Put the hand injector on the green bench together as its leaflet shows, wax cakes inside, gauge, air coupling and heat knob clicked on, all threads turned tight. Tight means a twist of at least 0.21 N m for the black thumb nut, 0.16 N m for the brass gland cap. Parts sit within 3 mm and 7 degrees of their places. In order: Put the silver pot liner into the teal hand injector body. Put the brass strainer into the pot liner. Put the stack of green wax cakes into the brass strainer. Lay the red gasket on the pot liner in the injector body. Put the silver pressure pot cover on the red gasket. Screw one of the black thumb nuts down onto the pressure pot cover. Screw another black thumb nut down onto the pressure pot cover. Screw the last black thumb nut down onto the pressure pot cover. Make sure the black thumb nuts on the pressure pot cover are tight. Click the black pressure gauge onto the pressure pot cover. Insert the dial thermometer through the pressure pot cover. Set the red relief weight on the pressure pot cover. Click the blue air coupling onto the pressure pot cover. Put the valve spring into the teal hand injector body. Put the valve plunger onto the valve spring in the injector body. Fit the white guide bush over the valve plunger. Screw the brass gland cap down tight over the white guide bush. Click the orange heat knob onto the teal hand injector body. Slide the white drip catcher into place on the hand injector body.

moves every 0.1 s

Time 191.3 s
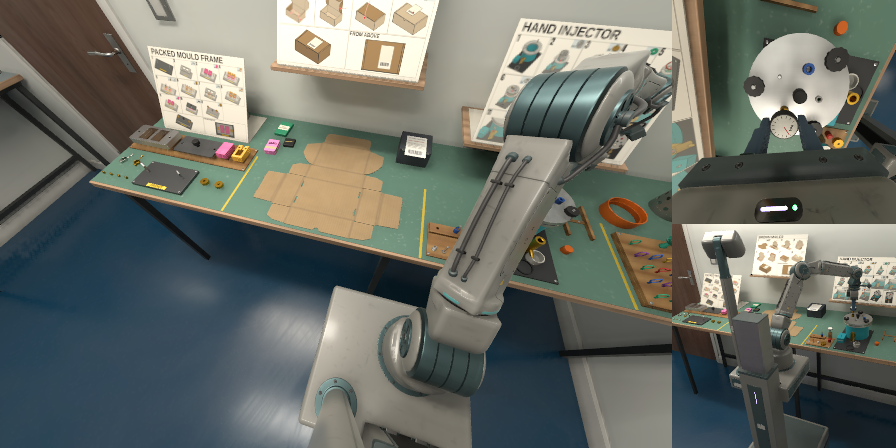C558 R644619361500600500501500400039e570544316

R500506500
R500505500
R500506500
R500506500
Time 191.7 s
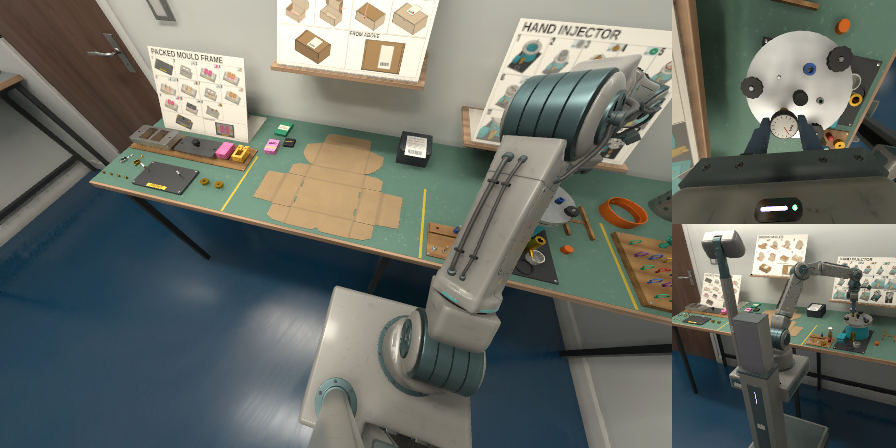C558 R644622361500600500501500400039e570544317

hold
R500500500
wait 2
R500503500
R500506500
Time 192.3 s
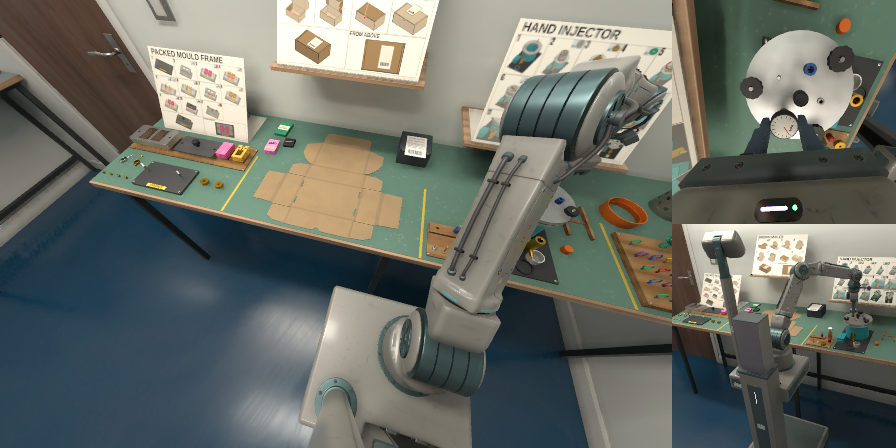C558 R644623361500600500501500400039e570545318

R500508501
R500510501
R500510501500500501500
hold
